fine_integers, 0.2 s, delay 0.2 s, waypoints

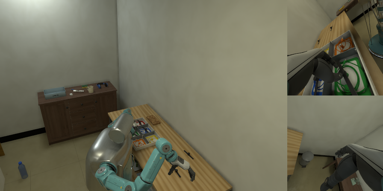R 505 -258 539, 0 0 -100, 100 0 0, 96, tips 15 -12 123, 21 106 124, 4 106 125. L 0 644 67, 0 1 -100, -91 42 0, 11, tips 15 -29 124, 16 -65 125, 7 -45 62. Base. Camera 453 -1039 1406, -18 87 -46, 97 22 3
50491,-25758,53870,22208,22215,-2,9600,1503,-1203,12307,2122,10564,12425,405,10633,12533,-7,64434,6702,-16963,26390,68,1149,1548,-2853,12427,1629,-6498,12504,678,-4506,6235,0,0,0

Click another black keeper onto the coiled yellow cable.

50560,-25743,53880,22208,22212,-4,9600,1500,-1198,12308,2123,10560,12426,403,10630,12534,7192,62557,9321,-16976,26417,-36,1947,1555,-2220,12431,1546,-7015,12501,579,-4370,7211,-34,32,0
